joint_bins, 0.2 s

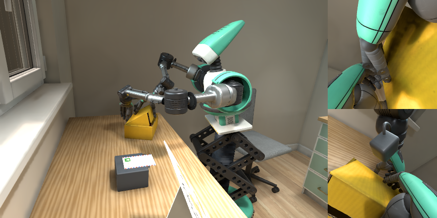R joints 124 23 -108 121 64 -85 113, 468 -2 104, 6 -1 -100, 98 -21 6, 96, tips 15 -7 124, 21 106 124, 4 106 123, -13 103 121, -28 98 106. L joints 100 27 -92 79 113 -56 -50, 568 -17 61, 8 -1 -100, 4 100 -1, 31, tips 14 -24 124, 21 -70 126, 4 -70 125, -12 -71 121, -27 -72 109. Torso joints 164. Base. Camera 467 1101 495, -9 -95 -31, -100 8 5

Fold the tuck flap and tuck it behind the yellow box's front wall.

127 129 129 127 130 129 126 222 128 128 128 128 128 128 128 128 128 128 128 128 128 128 128 128 128 128 128 128 128 128 79 128 128 128 128 128 128 128 128 128 128 128 128 128 128 128 128 128 128 128
